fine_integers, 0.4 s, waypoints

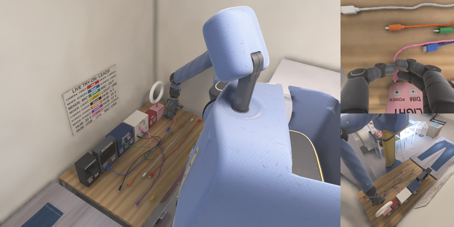R 455 -932 38, 8 -3 -100, 37 93 0, 0, tips 0 -13 159, 15 3 160, -15 10 160. Base. Camera 96 514 1234, 19 -76 -61, -96 -28 4
45525,-93227,3767,5738,30042,-277,0,0,-1266,15912,1517,269,15977,-1517,1015,16021,0,0,0

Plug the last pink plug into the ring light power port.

47277,-94027,3357,4121,30275,-221,0,0,-701,15656,1517,-9,15813,-1517,420,15857,1,-3,3
